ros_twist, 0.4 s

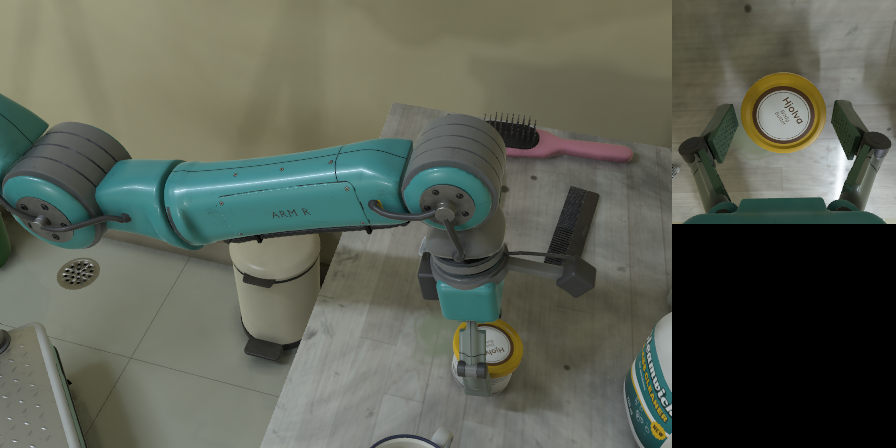R 879 -579 42, 18 -18 -97, -71 -71 0, 86. Camera 559 -840 619, 34 61 -72, 87 -49 0

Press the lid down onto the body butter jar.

twist: {linear: {x: -0.019, y: 0.018, z: 0.116}, angular: {x: 0.00, y: 0.00, z: 0.00}}
gripper: {position: 0.086}
